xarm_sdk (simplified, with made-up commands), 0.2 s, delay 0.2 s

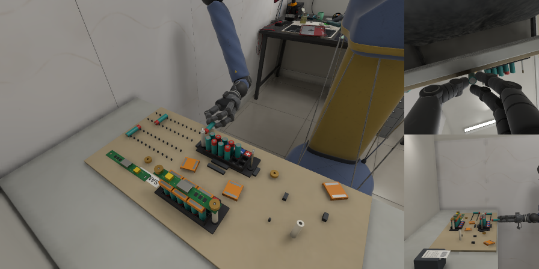R 584 -585 27, 100 -4 0, 4 95 31, 5, tips 0 -16 176, 15 16 179, -15 7 177. Base. Camera 1147 -312 529, -64 -37 -67, -46 88 -5
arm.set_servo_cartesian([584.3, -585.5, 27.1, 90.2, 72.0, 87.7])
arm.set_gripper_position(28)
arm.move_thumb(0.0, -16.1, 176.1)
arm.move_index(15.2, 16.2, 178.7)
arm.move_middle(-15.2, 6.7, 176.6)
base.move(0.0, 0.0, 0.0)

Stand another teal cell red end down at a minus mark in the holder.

arm.set_servo_cartesian([584.3, -585.3, 30.3, 90.2, 72.0, 87.7])
arm.set_gripper_position(0)
arm.move_thumb(0.0, -8.3, 173.0)
arm.move_index(15.2, 4.5, 174.9)
arm.move_middle(-15.2, 4.3, 175.3)
